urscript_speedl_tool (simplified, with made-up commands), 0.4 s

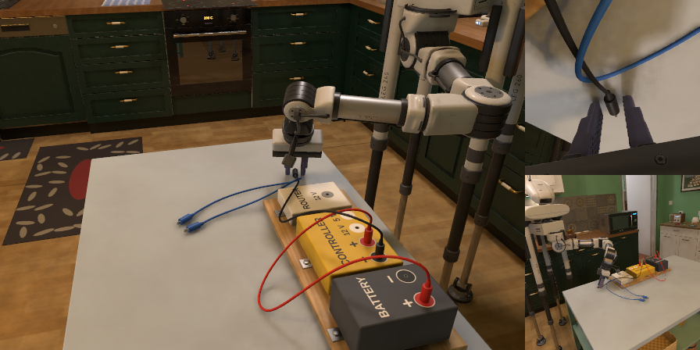R 80 523 957, 2 92 40, -100 0 4, 26. Base. Camera 544, 0 49 87, 100 0 0

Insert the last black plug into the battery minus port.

speedl(in_tool([0.003, 0.000, 0.009, 0.00, 0.01, 0.00]), a=5)
rq_move(196)
set_base([0.000, 0.000, 0.000])
